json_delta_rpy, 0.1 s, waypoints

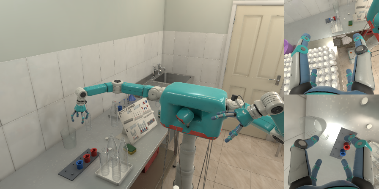R 337 -761 283, 8 -12 -99, 44 89 -7, 86, tips 0 -50 123, 49 0 123, 0 49 123, -49 0 123. L 457 227 577, 7 -74 -67, -86 -39 34, 126, tips 0 73 123, 73 0 123, 0 -73 123, -73 0 123. Base. Camera 1294 248 1041, -82 -42 -39, -46 89 1

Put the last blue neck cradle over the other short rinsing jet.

{"right": {"position": {"x": 58.1, "y": 53.8, "z": -59.0}, "rotation": {"roll": -1.4, "pitch": 0.0, "yaw": 1.8}, "thumb": {"thumb_x": 0.0, "thumb_y": -0.5, "thumb_z": 0.0}, "middle": {"middle_x": 0.0, "middle_y": 0.7, "middle_z": 0.0}, "ring": {"ring_x": -0.4, "ring_y": 0.0, "ring_z": 0.0}}, "left": {"position": {"x": -0.3, "y": 0.2, "z": 0.1}}, "base": {"forward": 0.5, "left": 0.0, "turn_left": 0.0}}
